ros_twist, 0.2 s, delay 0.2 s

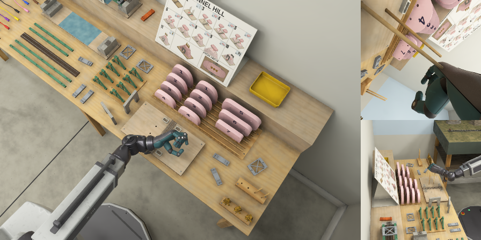R 663 -89 152, 14 -99 1, 98 14 12, 6, tips 17 30 104, 18 66 105, 7 36 86, -9 31 79, -18 32 70. Base. Camera 381 -296 1386, 27 23 -93, 66 -76 0

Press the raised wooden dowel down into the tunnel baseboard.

twist: {linear: {x: -0.001, y: 0.001, z: -0.002}, angular: {x: 0.00, y: 0.00, z: 0.00}}
gripper: {position: 0.006}
thumb: {thumb_x: 0.000, thumb_y: 0.000, thumb_z: 0.000}
index: {index_x: 0.000, index_y: 0.000, index_z: 0.000}
middle: {middle_x: 0.000, middle_y: 0.000, middle_z: 0.000}
ring: {ring_x: 0.000, ring_y: 0.000, ring_z: 0.000}
little: {little_x: 0.000, little_y: 0.000, little_z: 0.000}
cmd_vel: {linear: {x: 0.000, y: 0.000}, angular: {z: 0.00}}
